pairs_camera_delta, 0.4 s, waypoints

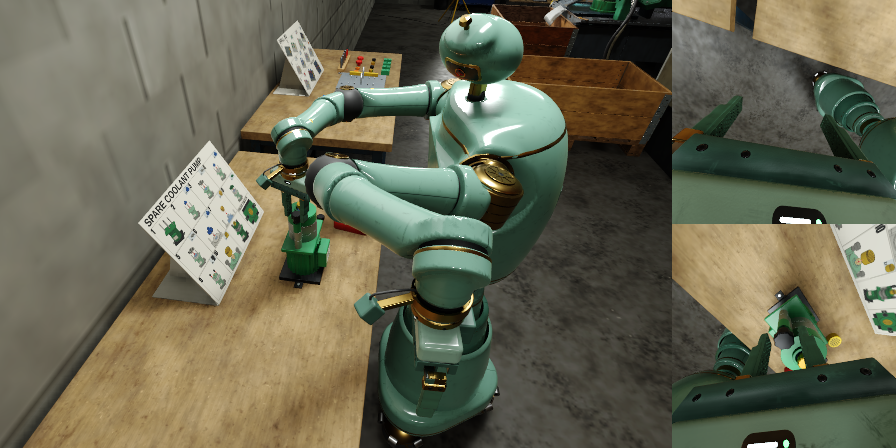R -100 -25 1007, -2 78 63, -84 -35 41, 39. L 118 194 550, -1 78 63, 10 -62 78, 110. Base. Camera 853, 2 -78 -63

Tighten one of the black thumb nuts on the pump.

R: position x=+0 y=-1 z=+0 rotation rx=+0.9 ry=-42.3 rz=-33.9 | L: position x=+0 y=+0 z=+0 | base forward=+0 left=+0 turn_left=+0.0
